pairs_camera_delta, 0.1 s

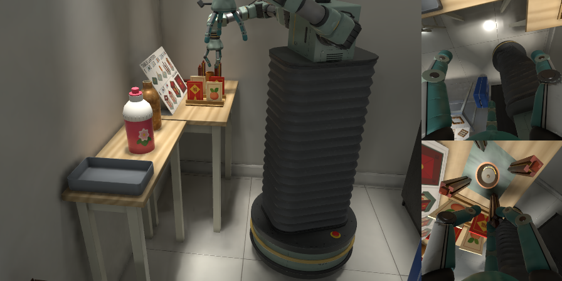R 25 -439 2094, 2 89 45, 99 6 -16, 28, tips 0 -31 147, 17 8 150, -15 7 149. L 49 -393 1364, 2 89 45, -19 -44 88, 142, tips 0 82 147, 71 -41 147, -71 -41 147. Base. Camera 1465, -2 -89 -45

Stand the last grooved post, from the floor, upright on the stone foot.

R: position x=+1 y=+6 z=+3 grip=-15 index index_x=-6 index_y=-1 index_z=-2 middle middle_x=+6 middle_y=-1 middle_z=-2 | L: position x=+0 y=+0 z=+0
